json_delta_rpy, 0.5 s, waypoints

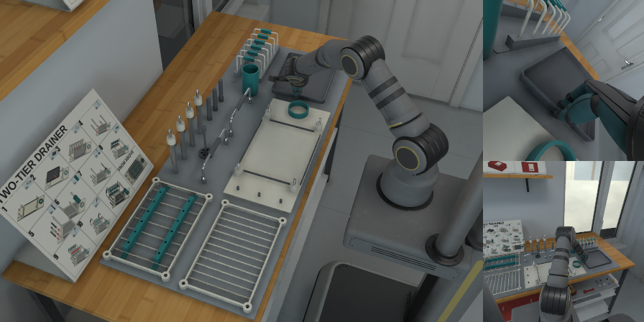R 463 -354 24, 0 0 -100, 2 -100 0, 0, tips 12 33 104, 19 42 106, 6 43 105. Base. Camera 156 947 1141, 25 -63 -74, -93 -37 0

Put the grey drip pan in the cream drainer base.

{"arm": {"position": {"x": -1.3, "y": 7.5, "z": 87.6}, "rotation": {"roll": 3.7, "pitch": -0.3, "yaw": 0.9}, "thumb": {"thumb_x": 2.4, "thumb_y": 20.1, "thumb_z": -9.2}, "index": {"index_x": -1.9, "index_y": -8.2, "index_z": -4.0}, "middle": {"middle_x": -1.3, "middle_y": -7.7, "middle_z": -4.1}}}
